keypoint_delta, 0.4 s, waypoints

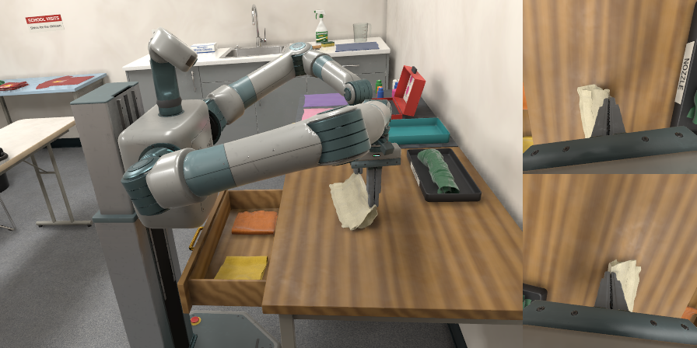R 261 609 1069, 0 100 0, -100 0 1, 2. L 263 610 1291, 0 100 0, 100 0 5, 2. Base. Camera 1497, -4 42 91, 100 9 0

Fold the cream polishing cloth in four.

R494463498495499500504499501 L495463499497499500506500502 B500500500
